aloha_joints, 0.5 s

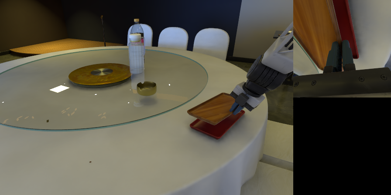R joints 4 0 37 106 39 20 -157, 741 -13 95, 36 19 -91, -81 -42 -41, 6. Camera 143 469 490, 88 -18 -44, -21 -98 -3
[0.075, 0.007, 0.644, 1.856, 0.686, 0.353, -2.745, 0.07]

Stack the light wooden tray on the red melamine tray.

[0.106, 0.006, 0.691, 1.796, 0.713, 0.409, -2.889, 0.00]
